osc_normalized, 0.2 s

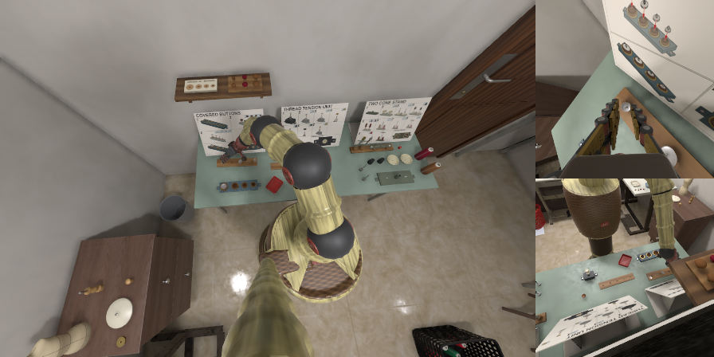R 626 372 60, 7 59 -80, 61 -66 -44, 22. Base. Camera 37 186 1128, 35 -6 -93, -17 -99 0

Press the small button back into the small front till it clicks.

[0.010, -0.002, -0.019, 0.016, 0.011, -0.021, 0.67, 0.000, 0.000, 0.000]
